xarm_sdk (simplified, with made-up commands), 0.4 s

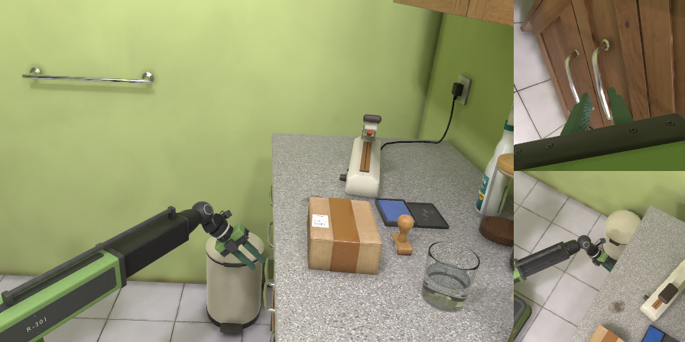R 645 614 66, 71 0 -71, 71 0 71, 30. Camera 639 -584 940, -1 91 -41, 100 2 4
arm.set_servo_cartesian([644.5, 614.2, 65.8, 135.1, 0.0, 90.0])
arm.set_gripper_position(234)

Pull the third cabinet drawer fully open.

arm.set_servo_cartesian([673.3, 614.9, 38.8, 144.2, 0.1, 90.0])
